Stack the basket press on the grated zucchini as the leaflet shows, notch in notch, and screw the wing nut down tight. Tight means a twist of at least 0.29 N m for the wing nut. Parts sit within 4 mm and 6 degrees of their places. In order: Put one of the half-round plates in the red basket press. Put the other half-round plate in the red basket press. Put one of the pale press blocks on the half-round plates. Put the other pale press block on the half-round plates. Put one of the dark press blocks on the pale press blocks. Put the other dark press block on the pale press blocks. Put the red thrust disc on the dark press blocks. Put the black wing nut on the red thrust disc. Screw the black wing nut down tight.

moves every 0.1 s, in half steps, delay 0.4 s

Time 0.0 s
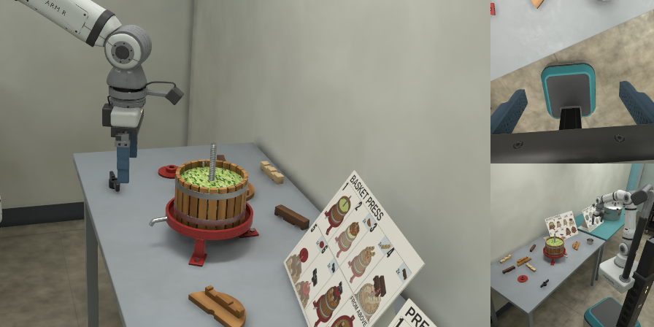C524 R453630530500600500503500400110e367537539

hold
B501500504
B503500514
B507500531
R501500502 B511501550
B514501568
R501500504 B516502584
B518503595
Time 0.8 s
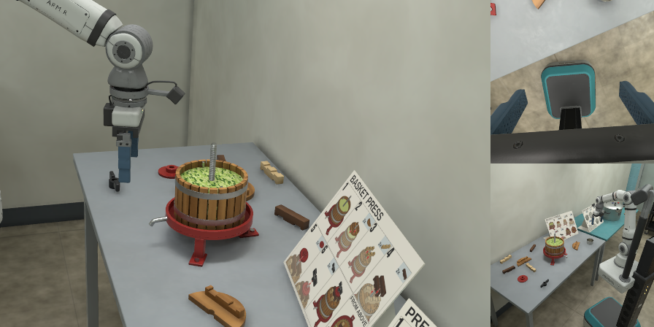C524 R454630532501600500505500400110e368537540

B520504604
B521506607
B521506604
B518507594
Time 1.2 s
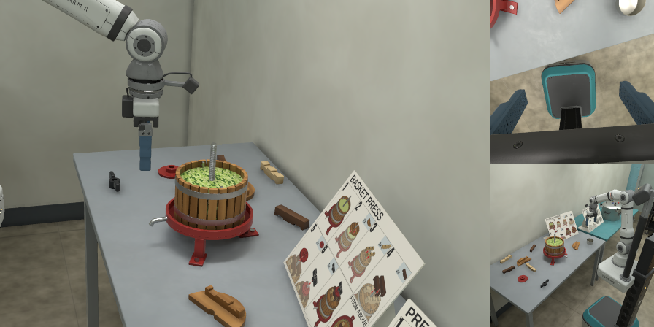C524 R460630551501600500520500402110e374537546

B516509579
B513511559
B508512543
R498498494 B504514524
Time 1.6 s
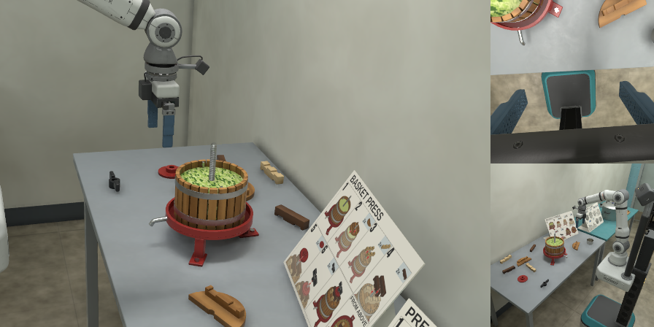C524 R462630582500600500543500410110e380537556

R500500497 B502515508
R500500497 B505516508
B513516515
B523516518
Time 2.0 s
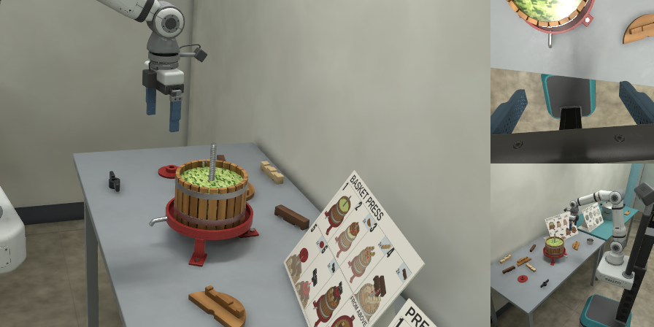C524 R461630598501600500554500416110e383537562

B532515517
B540514520
R501502502 B545514527
B550514535
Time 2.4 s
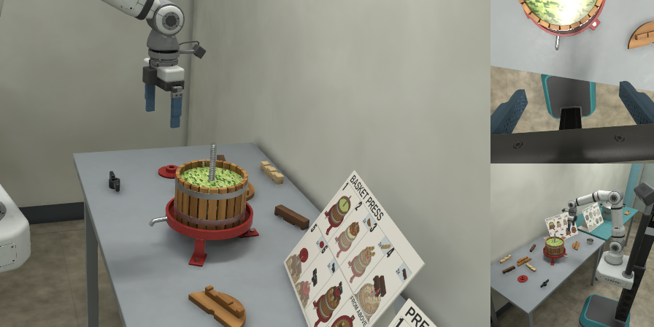C524 R461630607501600500559500419110e385537567

B554515541
B556515544
B555515544
B553515543
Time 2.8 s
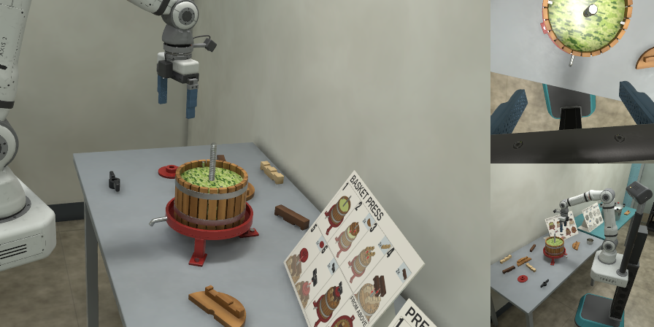C524 R469630627500600500565500424110e396537580

R499498498 B550515539
B547516534
B542516530
B535517523
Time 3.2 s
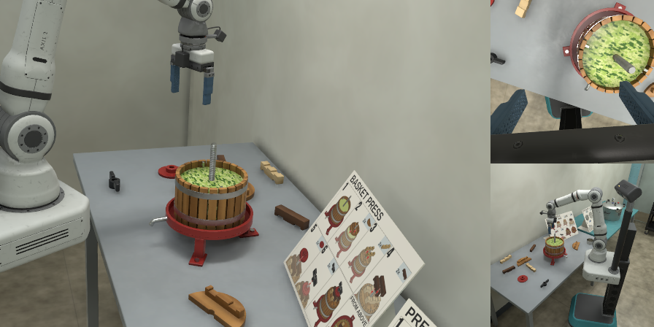C524 R474630654500600500575500434110e408537598

B527518514
B519518504
B510519495
R500500497
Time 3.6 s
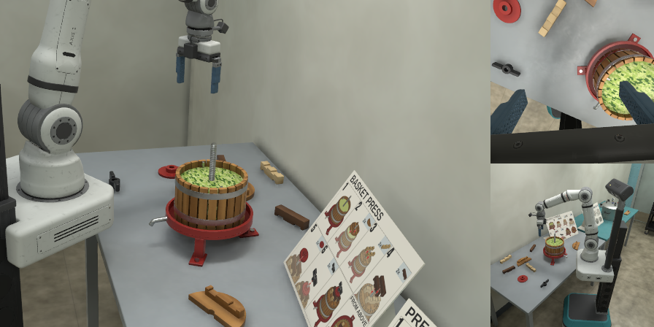C524 R476630676500600500581500442110e416537613

hold
hold
R500500500
hold
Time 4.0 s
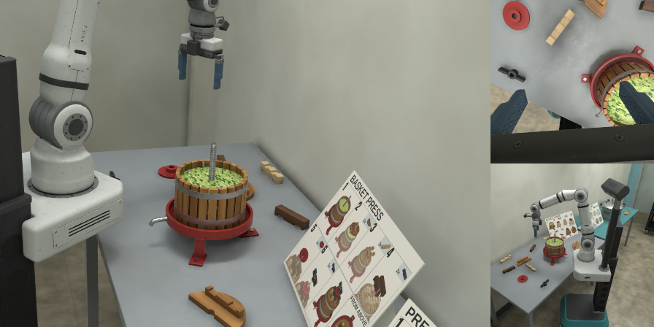C524 R477630681500600500582500443110e419537617

hold
hold
hold
R511520505500494500460 B500500500
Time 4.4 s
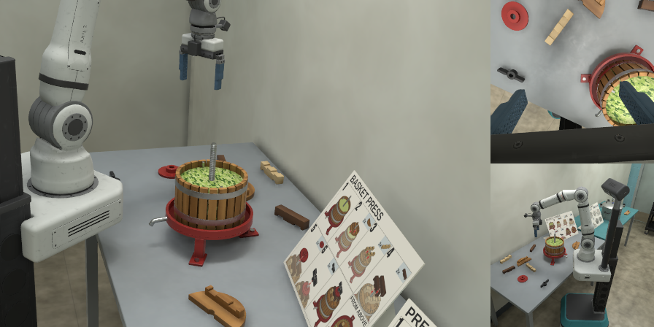C524 R478630680500600500582500443110e419537617

R523542511500486500460
R538568519500476500460
R550584526500470500460
R556596526500468500500
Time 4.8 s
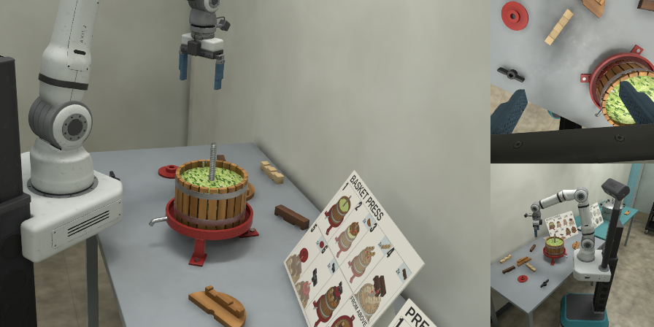C524 R478631680500600500583500444110e419537617

R555596525500468500500
R555596525500468500500
R556596526502466499500
R556596526502466499500
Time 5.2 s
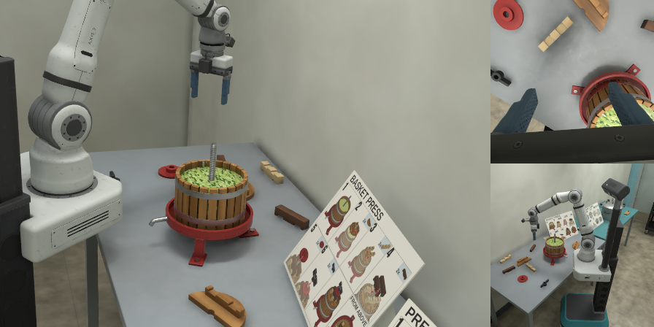C524 R487647685500600500592500461075e431542627

R555596525502468499500
R553596526502468499500
R553596526500466500500
R553596526500466500500
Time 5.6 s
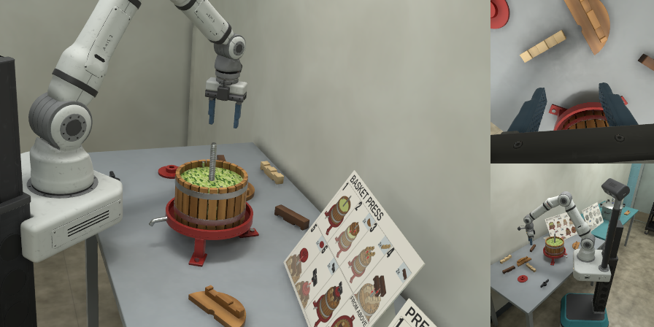C524 R499667690500600500599500484062e445552639

R552594524502468499500
R541584520502472499500
R529568513500478497500
R515546507500486497500
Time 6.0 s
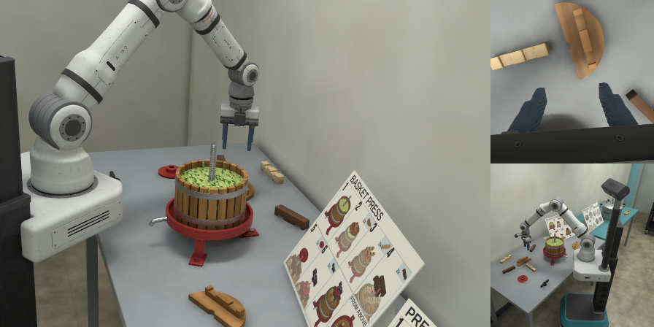C524 R509687695499600500600501507062e458567649

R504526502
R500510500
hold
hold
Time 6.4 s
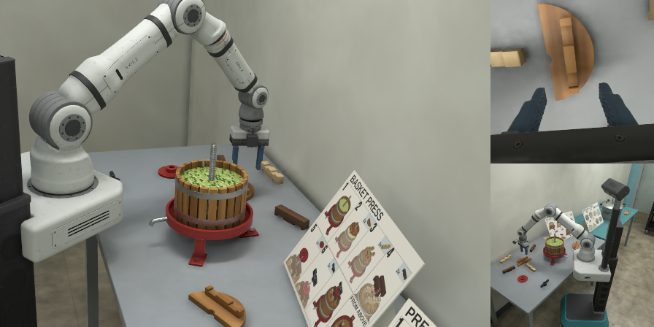C524 R516702699500600500597500523062e465579654

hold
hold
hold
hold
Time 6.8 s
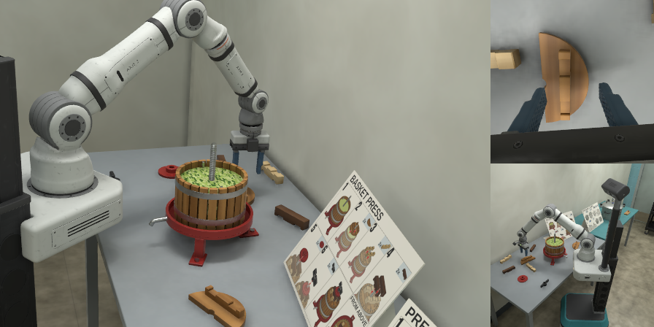C524 R516703699500600500597500523062e466579655

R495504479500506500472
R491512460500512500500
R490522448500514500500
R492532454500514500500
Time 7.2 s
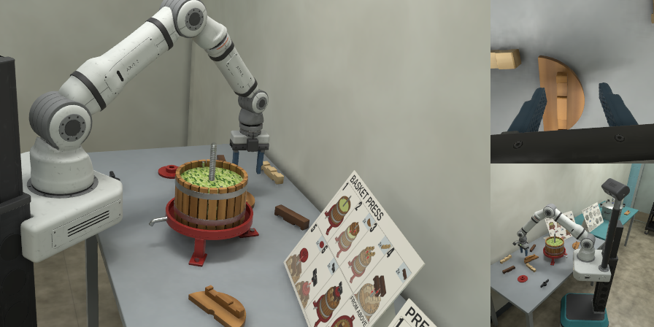C524 R516703699500600500597500523062e466579655

R495540469
R496544483500504500500
R498544494
R499538498
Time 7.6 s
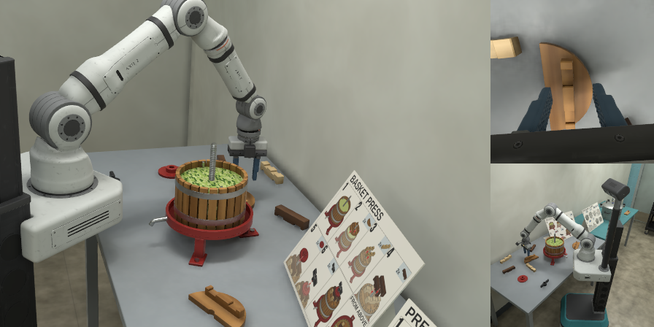C524 R514707690500600500599500515039e467578652

R500522500
hold
hold
R500498500500500500466
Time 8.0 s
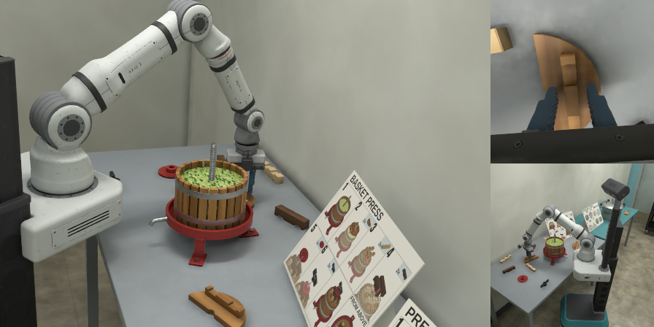C524 R514716688500600500599500513034e470583653

hold
hold
hold
hold
hold
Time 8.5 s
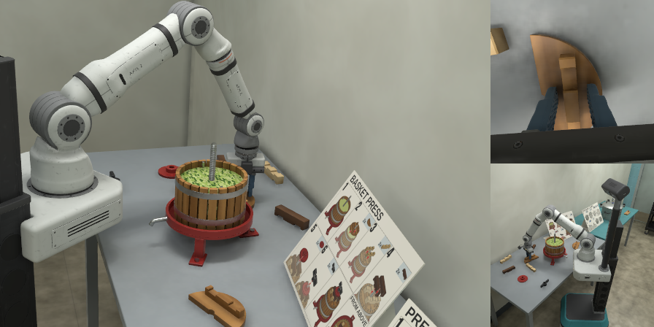C524 R514717688500600500599500513034e470584653

hold
hold
R500472500500504500500
R500446500500510500500
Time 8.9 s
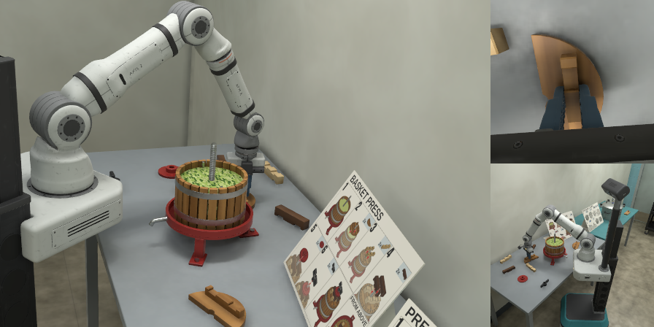C524 R514717688500600500599500513016e470584653

R499426498500522500500
R495428493500532500500
R495430493500538500500
R493432490500540500500
R493434487498540501500
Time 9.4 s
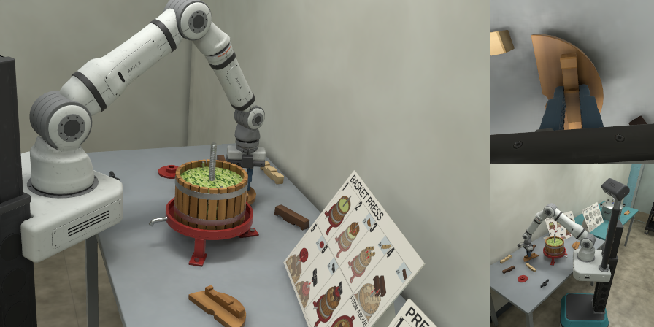C524 R514708688500600500600500505016e467578651

R491434484498540501500
R489436481500540500500
R487438478500540500500
R485440476500540500500
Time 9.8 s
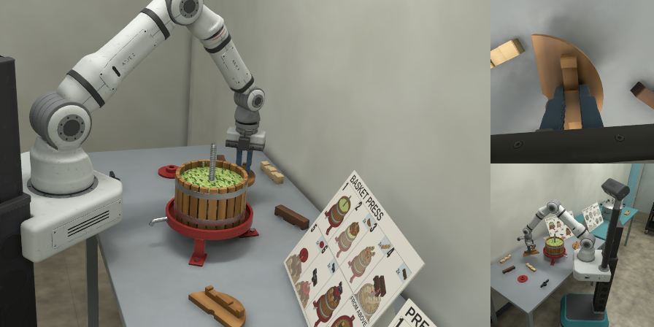C524 R512694686500600500597500478016e462568646

R484442474500540500500
R480444472500540500500
R480446468500540503500
R478448466500540503500
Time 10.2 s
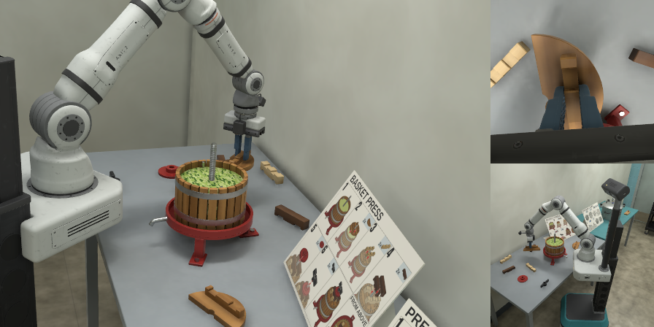C524 R510682682500600500587500451016e456560640

R478448462500540500500
R474450460500540500500
R471450457500538500500
R472454454498538501500
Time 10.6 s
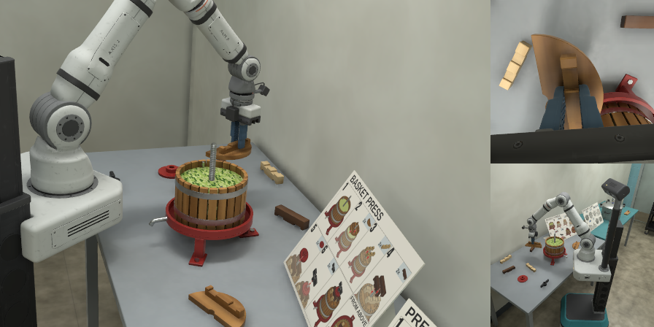C524 R506671675500600500570501428016e449552633

R471454452498540501500
R470456450498540501500
R470456450500540500500
R470458450500540500500
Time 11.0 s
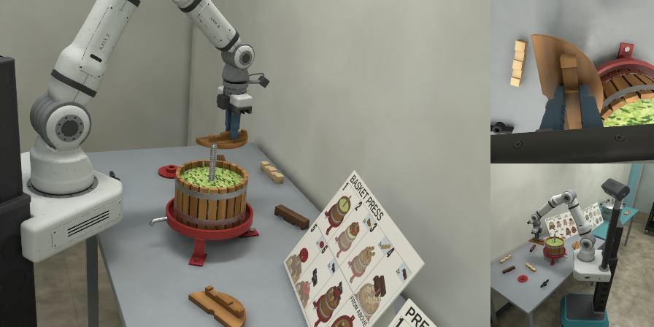C524 R501661667500600501547501412016e440545625

R470458448500540500500
R470458448498540501500
R470458448498540501500
R471460449498540501500
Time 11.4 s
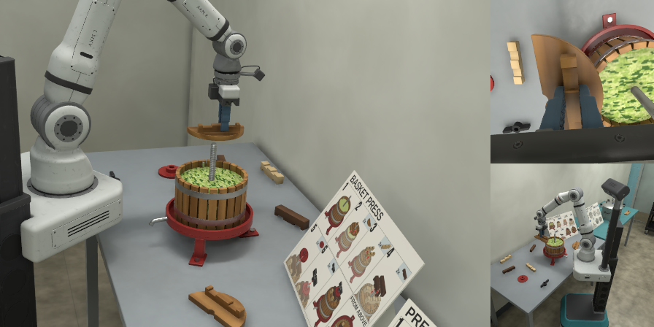C524 R495652657500600501520501402016e430539616

R472462447500540500500
R473462445500540500500
R474464443500540500500
R477468440498540501500
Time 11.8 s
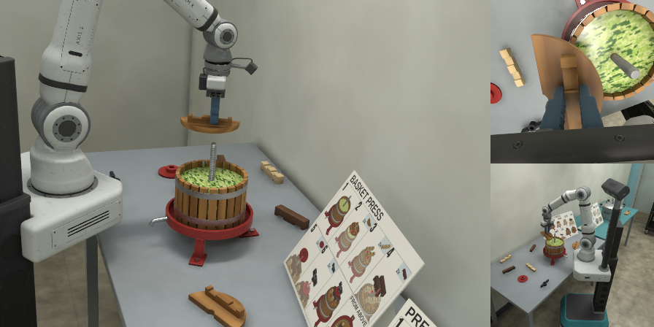C524 R489644646500600500492500400016e419536608

R480474441498540501500
R482486444498540501500
R485500452500538500500
R489516461500538500500
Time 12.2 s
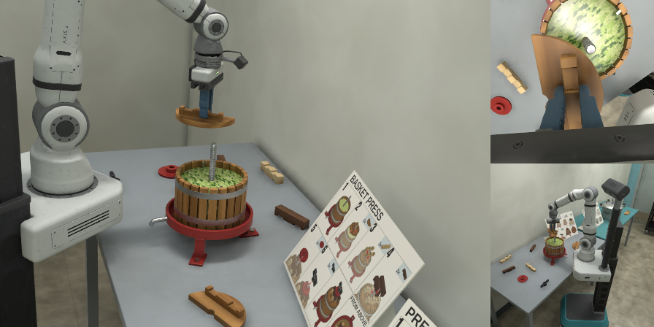C524 R483637634500600501464501407016e408534602

R493528470500540500500
R495542479498540501500
R495554486498540501500
R498564494500540500500
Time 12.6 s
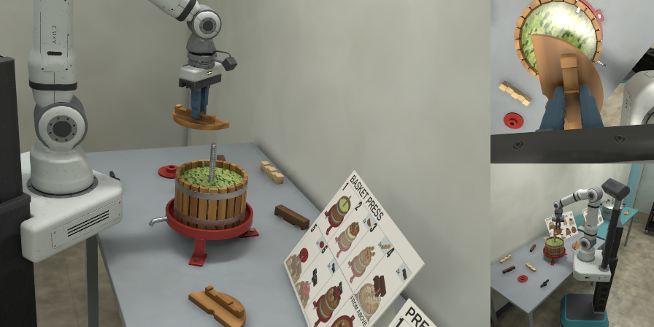C524 R480636624500600501440501420016e402534599

R499568498500540500500
R500570500500540500500
R500568500500538500500
R500552500500528500500
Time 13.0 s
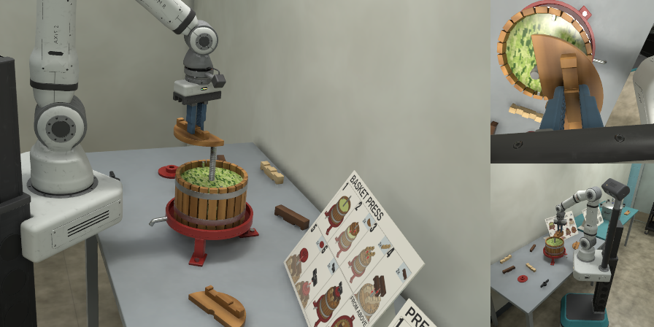C524 R479647621500600501419500441016e407534601

R499534498500516500500
R499520498
R500512500
R500506500
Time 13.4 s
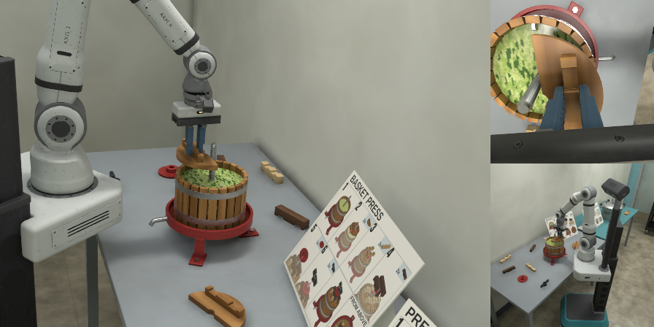C524 R480660621499600501407500463016e417535603

hold
hold
hold
R508510501499502498500
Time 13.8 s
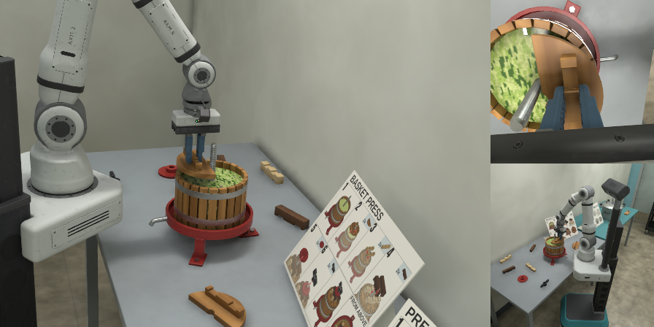C524 R480664621500600501406500466016e420535604

R514520502
R517526503
R511522502
R506518501
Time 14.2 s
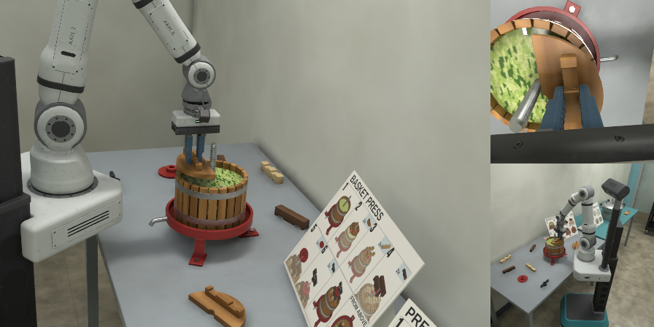C524 R480664621500600500406500466016e421536604

R502518499
R500520500
R500522500
R500516500
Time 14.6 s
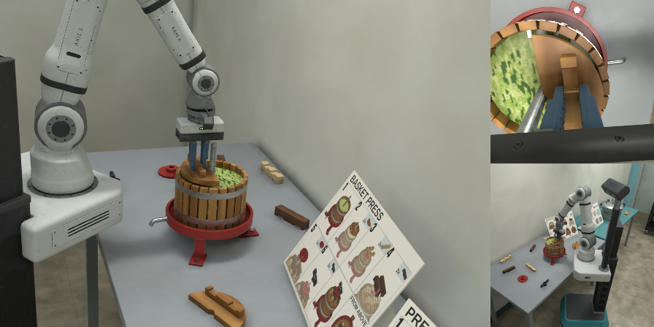C524 R482669621500600500406500466016e427537606

hold
hold
hold
R500500500500500500510
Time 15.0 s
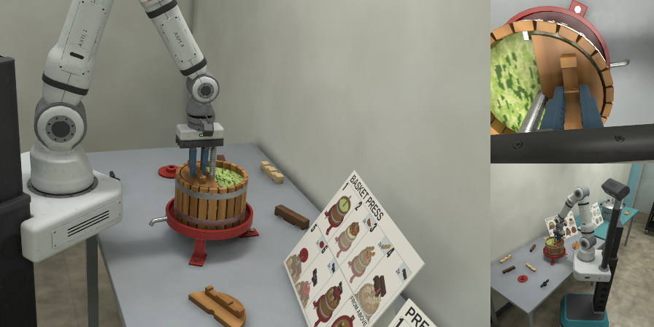C524 R482673621500600500406500466016e431538607

hold
hold
hold
hold
hold
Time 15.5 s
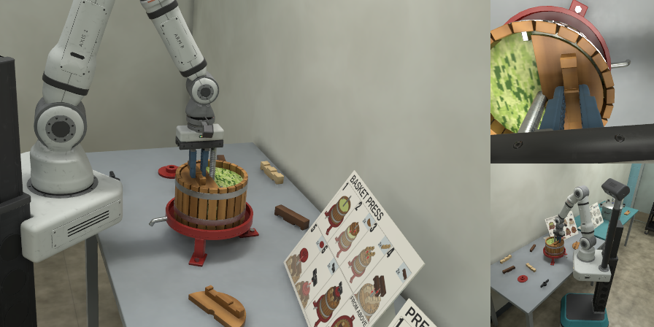C524 R482673621501600500406501466017e431538607

R500470500
R501444494500498500500
R508446460500492500500
R519472423498488501500
R528500399498486501500
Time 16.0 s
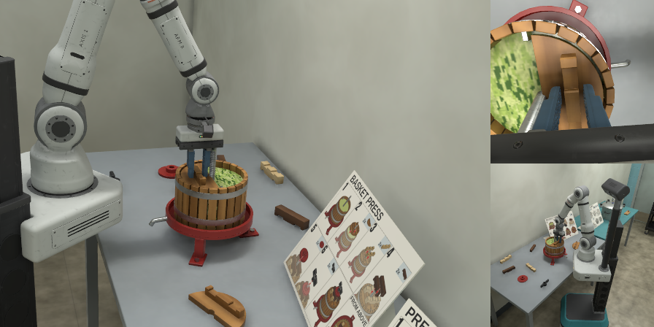C524 R482673621500600500406500466026e429538607

R529516393500484500536
R525526391500484500500
R528530391500486500500
R528532391497486500500
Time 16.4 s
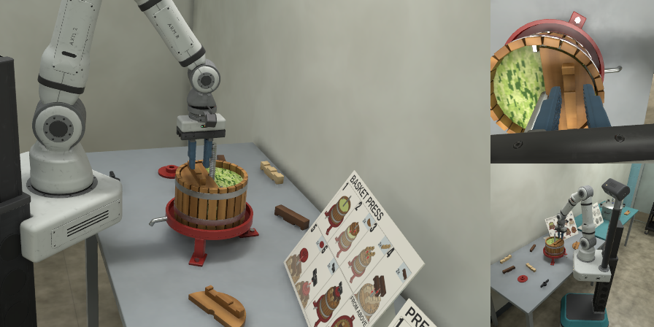C524 R485664611500600500408500461026e424536602

R526536393497486500500
R528540394499486498500
R528544394500486500500
R526550398498486501500
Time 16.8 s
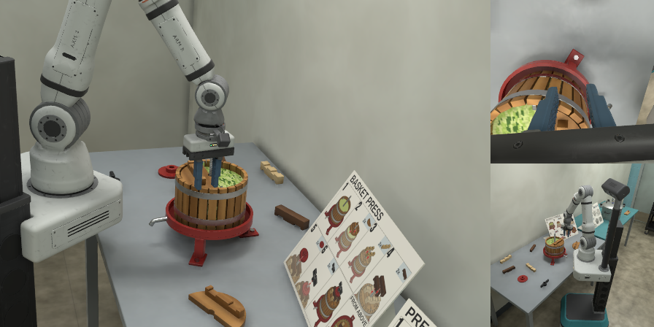C524 R491669589500600501413501452042e434539595

R524560407497486500500
R518578426497486500500
R514590448499484498500
R507590473500486500500
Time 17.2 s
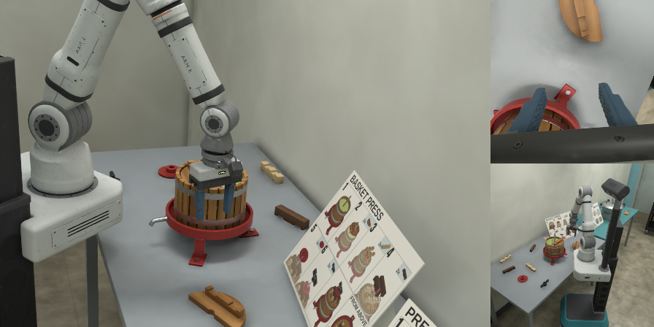C524 R496677568500600501418501443062e445545583

R503578490500490500500
R500554500
R500530500
R500512500
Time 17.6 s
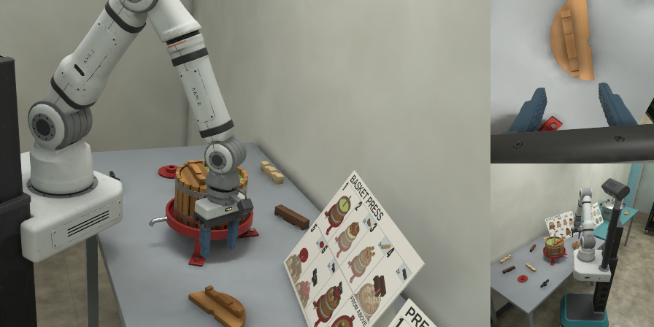C524 R500693554500600501424501435062e459555573

hold
hold
hold
R514514485500498500472
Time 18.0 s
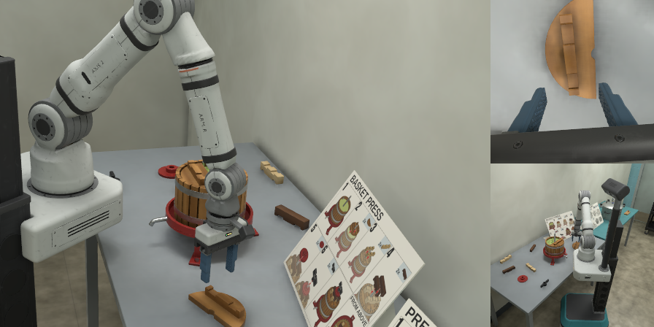C524 R500703554500600501426500433062e464560570

R526530471
R526544471
R516548481
R507548493
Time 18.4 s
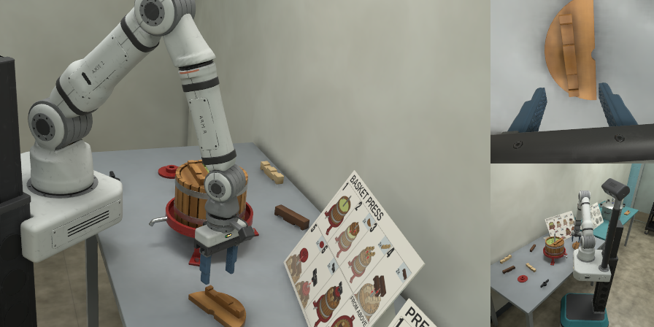C524 R501704553500600500426500432062e465561569

R502544496
R500528500
hold
hold
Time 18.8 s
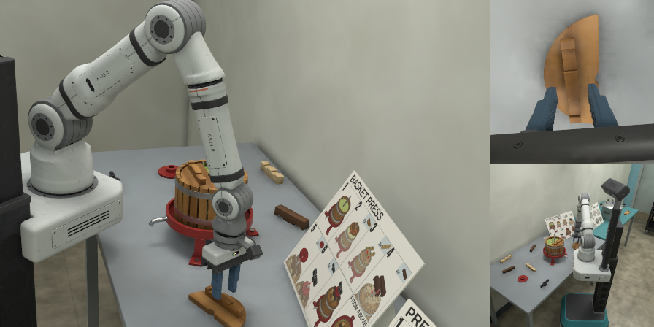C524 R505714548500600501427500432034e471570565

R500498500499498498466
hold
R500500500500500500500
R500500500
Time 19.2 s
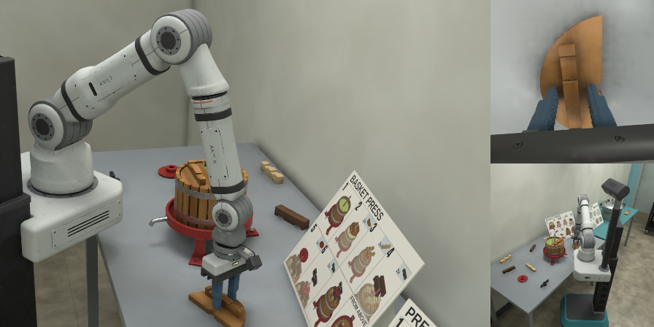C524 R505717549500600501427500432034e473572564

hold
hold
hold
hold
